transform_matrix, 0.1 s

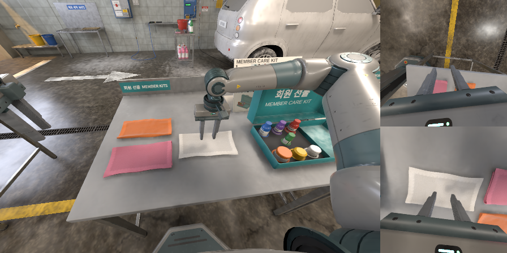R 504 -135 908, 1 0 -100, 4 100 1, 46. L 479 447 1040, 1 0 -100, 96 26 1, 46. Base. Head -7 45. Camera 136 -8 1349, 70 -9 -71, -12 -99 0
right matrix: -0.999 0.036 0.006 0.504 0.036 0.999 0.005 -0.135 -0.006 0.005 -1.000 0.908; gripper: 0.046
left matrix: -0.264 0.964 0.007 0.479 0.964 0.264 0.001 0.447 -0.001 0.007 -1.000 1.040; gripper: 0.046
base: 0.000 0.000 0.000
head: -0.120 0.781

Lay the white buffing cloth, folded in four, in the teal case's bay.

right matrix: -0.999 0.031 0.005 0.503 0.031 0.999 0.005 -0.135 -0.005 0.005 -1.000 0.906
left matrix: -0.265 0.964 0.004 0.479 0.964 0.265 0.001 0.447 0.000 0.004 -1.000 1.040
